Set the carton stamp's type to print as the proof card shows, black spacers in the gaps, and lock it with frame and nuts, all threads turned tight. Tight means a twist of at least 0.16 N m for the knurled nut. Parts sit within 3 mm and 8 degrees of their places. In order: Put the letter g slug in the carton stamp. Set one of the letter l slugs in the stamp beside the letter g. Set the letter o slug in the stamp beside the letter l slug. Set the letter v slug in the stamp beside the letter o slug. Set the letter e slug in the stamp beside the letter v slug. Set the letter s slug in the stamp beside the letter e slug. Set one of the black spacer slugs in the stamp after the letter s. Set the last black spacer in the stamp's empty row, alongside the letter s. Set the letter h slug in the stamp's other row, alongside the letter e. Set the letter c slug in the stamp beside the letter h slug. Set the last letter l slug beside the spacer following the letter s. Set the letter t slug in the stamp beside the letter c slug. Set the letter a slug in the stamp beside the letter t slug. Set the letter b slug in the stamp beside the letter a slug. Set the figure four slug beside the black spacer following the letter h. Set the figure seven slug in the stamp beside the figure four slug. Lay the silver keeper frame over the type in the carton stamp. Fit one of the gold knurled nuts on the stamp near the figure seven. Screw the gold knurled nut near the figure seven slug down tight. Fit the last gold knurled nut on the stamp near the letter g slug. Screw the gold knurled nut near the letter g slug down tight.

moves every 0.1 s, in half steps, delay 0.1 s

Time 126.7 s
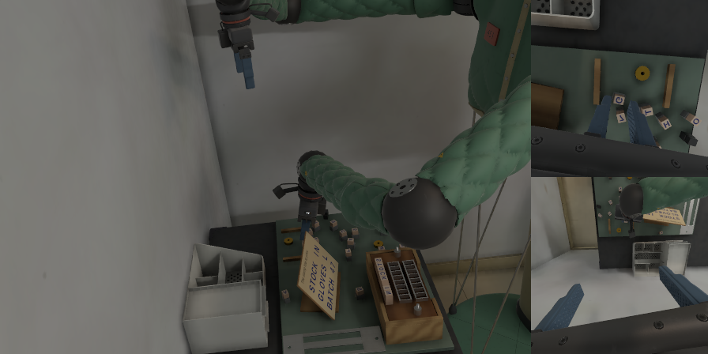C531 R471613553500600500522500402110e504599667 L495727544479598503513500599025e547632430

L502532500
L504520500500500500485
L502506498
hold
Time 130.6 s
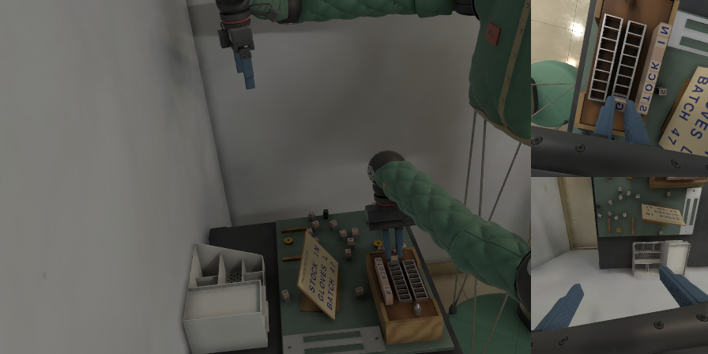C531 R472613552500600500522500402110e504599667 L547716499502598479400501497015e589644394

L500512502
L500512500
L500506500
hold
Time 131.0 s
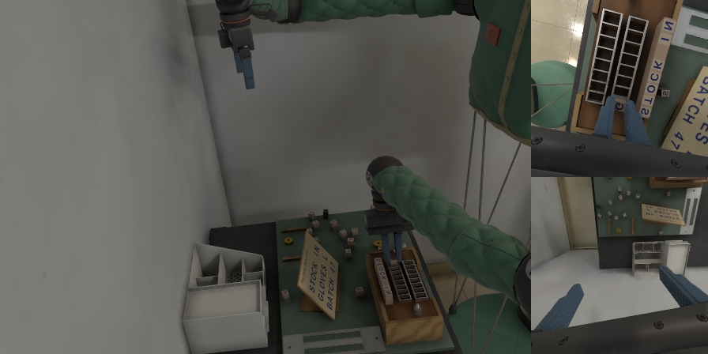C531 R472613552500600500522500402110e504599667 L547718499502598479400502497015e589645395

hold
hold
L500500502500500500510
hold
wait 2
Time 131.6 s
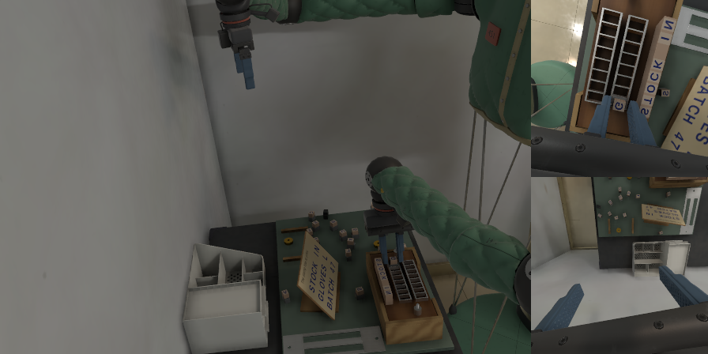C531 R471613552500600500522500402110e504599667 L547719499503598479400502497025e588646395

L504488500
L504472500
L505464522500510502500
L510468560500524502500
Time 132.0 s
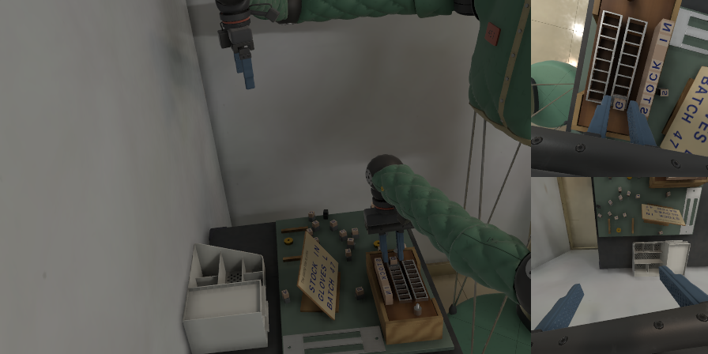C531 R472613552500600500522500402110e504599667 L547716499502598479400502497025e588645394

L513482594500546500500
L513500612498568500500e408508579
L514514622500582500500
L514520622500586500500
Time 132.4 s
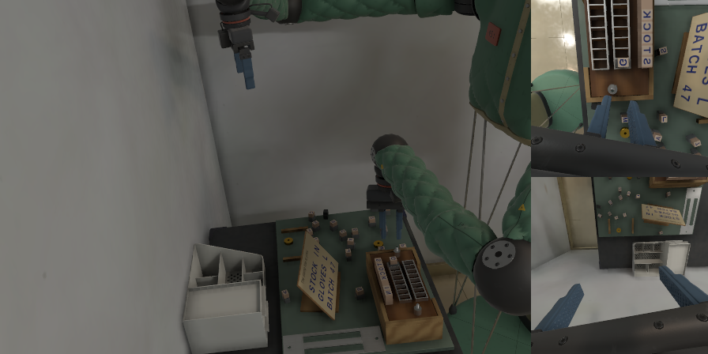C531 R472613552500600500522500402110e504599667 L549713518494598479405501532025e574646407

L518522624500588502500
L518520622502586502500
L518520622502586500500
L520522621502586500500
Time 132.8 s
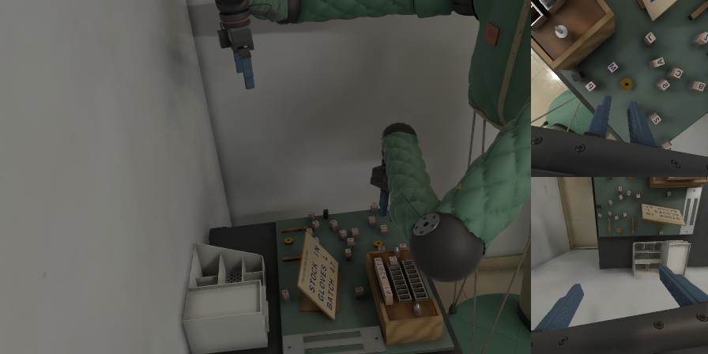C531 R471613553500600500522500402110e504599667 L552718545482597487445501583025e555647428

L519524615502576500500
L519528607502562500500
L514528584502544500500
L507524542502520500500
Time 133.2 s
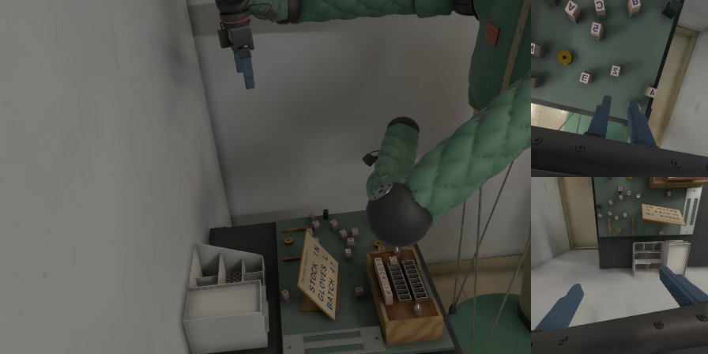C531 R471613553500600500522500402110e504599667 L556725573478598500504501600025e541646455

L506518516
L504508502
hold
hold
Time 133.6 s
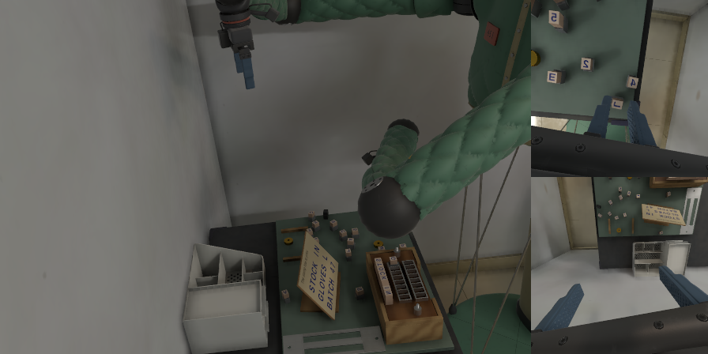C531 R472613552500600500522500402110e504599667 L557728577478598502509500600025e541648457

hold
L502508500
L502518498
L502522498
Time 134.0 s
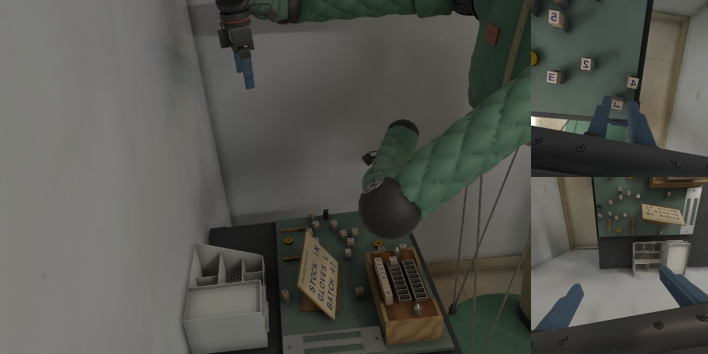C531 R471613553500600500522500402110e504599667 L557730577478598502509500600025e541649458

L502520498500500500485
L502512498
hold
hold
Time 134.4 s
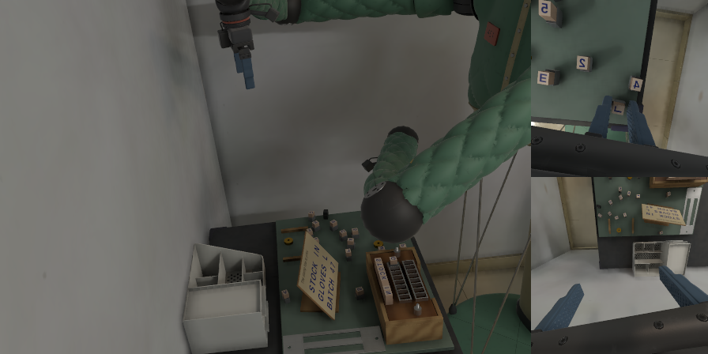C531 R471613553500600500522500402110e504599667 L557734577478598502509500600015e542651458

L502496498
L502484498
L502470494500498500500
L497456466500486500500
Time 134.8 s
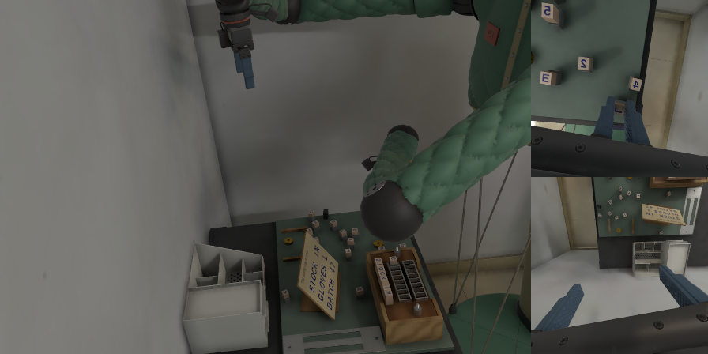C531 R471613553500600500522500402110e504599667 L557731577478598502508500600015e541649457

L492446436500472500500
L491448408500454500500
L491458392500436500500
L489464386500428500500
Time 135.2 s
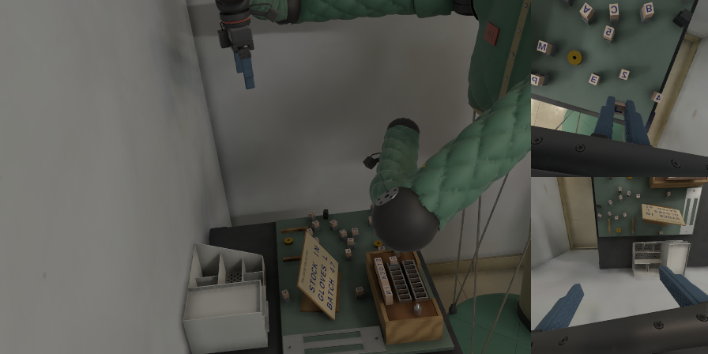C531 R471613553500600500522500402110e504599667 L555721561479598496482500598015e545646445

L489466384498426500500
L489468386498426500500
L489470386498426502500
L491470386498426500500e573488408
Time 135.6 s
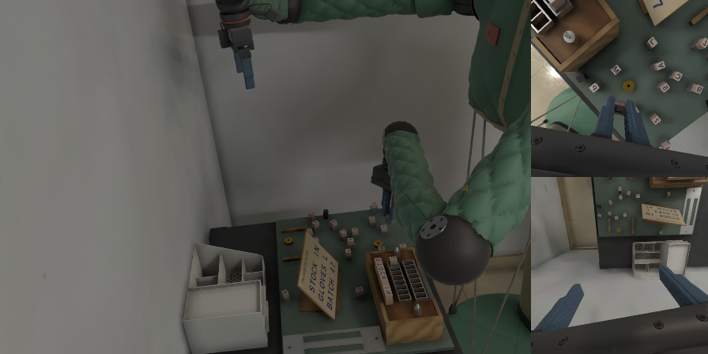C531 R471613553500600500522500402110e504599667 L551713533485598484426500568015e563647417

L491468386500426500500e575480410
L491470386500428500500e580478416
L491474386498430500500e582478420
L491486396498444500500e576478432
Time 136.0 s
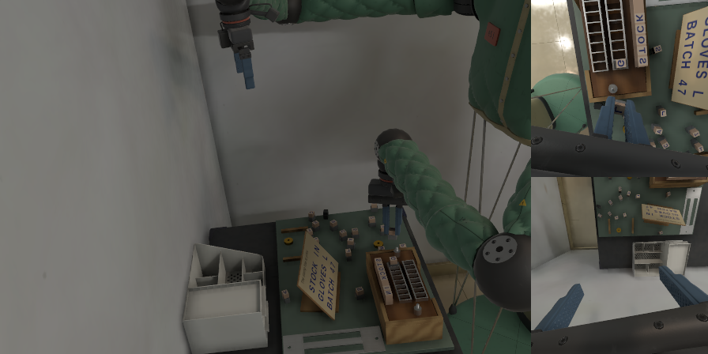C531 R471613553500600500522500402110e504599667 L549708511495598479403500525015e576643402

L491498410500458500500e568480444
L494510440500476500500
L499518474498492500500
L500512494
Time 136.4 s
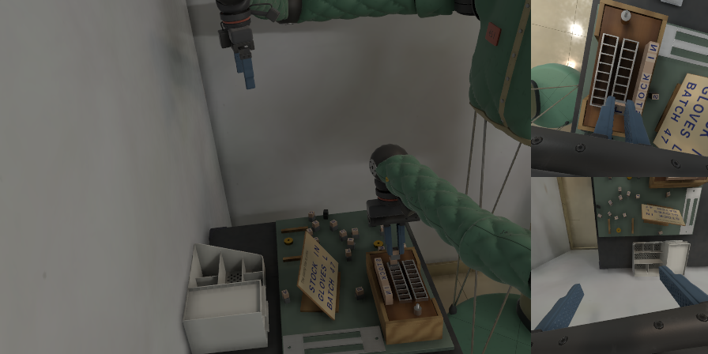C531 R472613552500600500522500402110e504599667 L547709494501598478400500498015e592640390

hold
hold
hold
hold
L502498502
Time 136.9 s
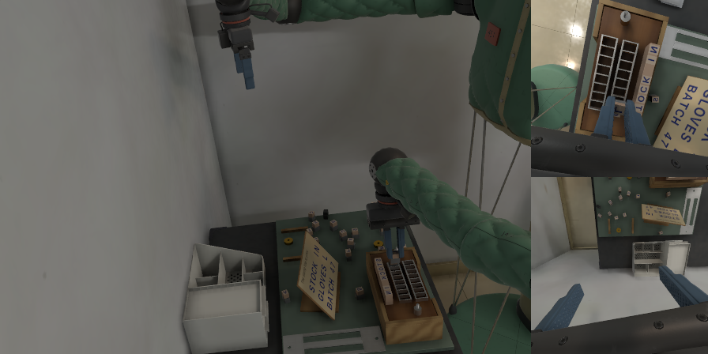C531 R472613552500600500522500402110e504599667 L547710494501598478400500498015e592640390

hold
L502498504
hold
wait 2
L502508500
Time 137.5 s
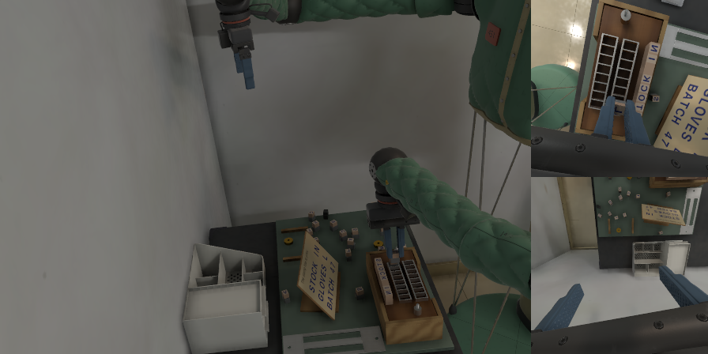C531 R471613552500600500522500402110e504599667 L547710494501598478400500498015e592640390

L502516500
L502520500
L502518500
L502516500
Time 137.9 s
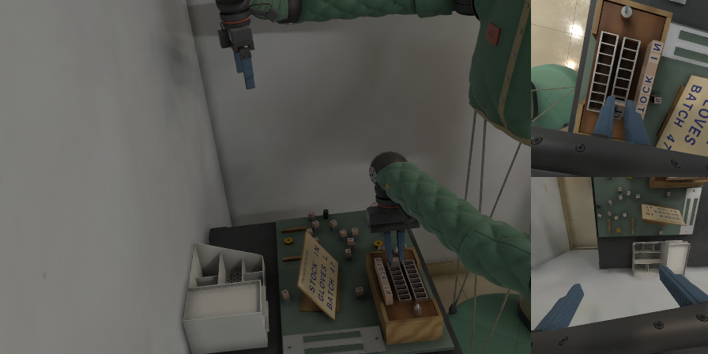C531 R472613552500600500522500402110e504599667 L547713494501598478400500498015e592641390

L502512502
L500512502
L500512500
L500506500
